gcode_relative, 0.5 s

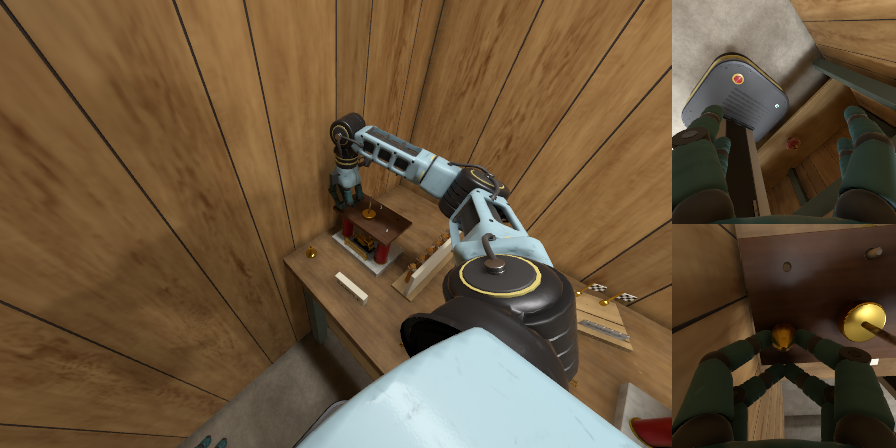R 488 -429 935, 0 1 -100, -100 5 0, 17, tips 18 -17 131, 19 17 131, -19 6 127, -19 -5 127. L 240 171 709, 11 -37 -92, 67 -65 34, 112, tips 19 66 131, 19 -66 131, -19 -66 131, -19 66 131. Base. Head -42 45. Camera 113 -55 1374, 53 -47 -71, -67 -74 0

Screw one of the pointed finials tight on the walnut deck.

T1 G91 G1 X11.9 Y-9.5 Z-0.3 A-0.4 B0.2 C-48.4 S2.6
